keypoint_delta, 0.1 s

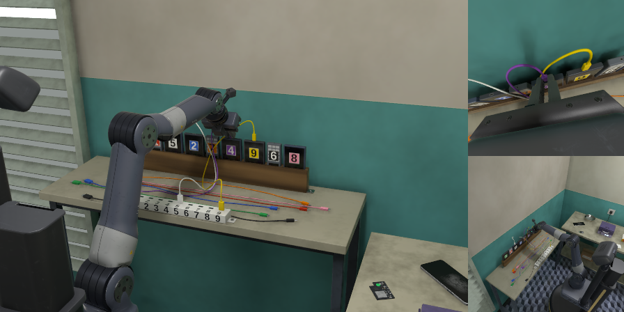R -28 617 1682, 26 71 66, 93 0 -37, 10. Base. Camera 1639, -1 38 92, 100 2 0

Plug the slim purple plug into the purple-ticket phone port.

R499501499492500506510500498 B500500500
